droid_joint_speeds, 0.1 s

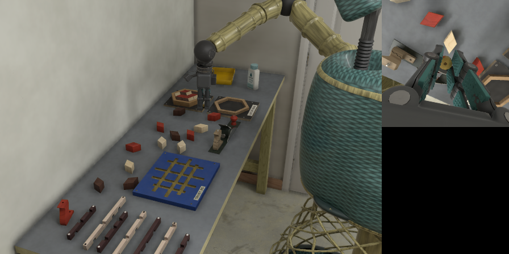R joints 116 30 68 113 -72 -74 -132, 641 -8 144, 1 1 -100, 48 -88 0, 18. Torso joints 556. Base. Camera -208 1326 957, 49 -71 -51, -83 -56 -1

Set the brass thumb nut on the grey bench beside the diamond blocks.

[0.01, 0.04, -0.08, -0.19, 0.04, -0.01, 0.44, 0.92, -0.003, 0.000, 0.000, 0.00]
